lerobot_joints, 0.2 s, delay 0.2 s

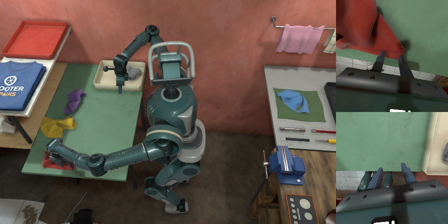R joints 117 64 -102 132 101 -84 56, 355 -217 1010, 15 7 -99, 19 -98 -4, 50. L joints 85 24 -101 53 94 -77 -61, 604 218 829, -1 0 -100, -100 0 1, 38. Torso joints 362. Base. Camera -42 918 2274, 6 -61 -79, -100 -8 -1
{"right_j1.pos": 117.2, "right_j2.pos": 64.3, "right_j3.pos": -102.4, "right_j4.pos": 132.0, "right_j5.pos": 100.6, "right_j6.pos": -84.1, "right_j7.pos": 55.9, "right_grip.pos": 45, "left_j1.pos": 84.7, "left_j2.pos": 24.5, "left_j3.pos": -101.1, "left_j4.pos": 52.9, "left_j5.pos": 94.4, "left_j6.pos": -76.7, "left_j7.pos": -61.4, "left_grip.pos": 34, "t1.pos": 361.6, "forward.pos": 0.0, "left.pos": 0.0, "turn_left.pos": 0.0}

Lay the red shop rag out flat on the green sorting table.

{"right_j1.pos": 117.2, "right_j2.pos": 64.3, "right_j3.pos": -102.5, "right_j4.pos": 131.9, "right_j5.pos": 100.6, "right_j6.pos": -84.1, "right_j7.pos": 55.9, "right_grip.pos": 45, "left_j1.pos": 82.8, "left_j2.pos": 23.8, "left_j3.pos": -101.0, "left_j4.pos": 51.6, "left_j5.pos": 93.6, "left_j6.pos": -75.3, "left_j7.pos": -61.8, "left_grip.pos": 34, "t1.pos": 361.7, "forward.pos": -0.2, "left.pos": 0.1, "turn_left.pos": 0.0}
